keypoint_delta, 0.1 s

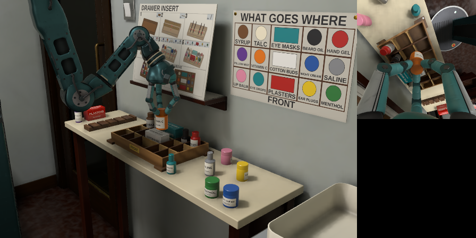R -59 348 1185, 0 100 -1, -96 0 29, 22, tips 0 -18 151, 17 10 151, -18 10 151. Base. Camera 1335, 0 31 95, 100 1 0

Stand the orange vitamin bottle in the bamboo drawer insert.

R473513546485500510512499498t500516492i478487486m522487487 B500500500
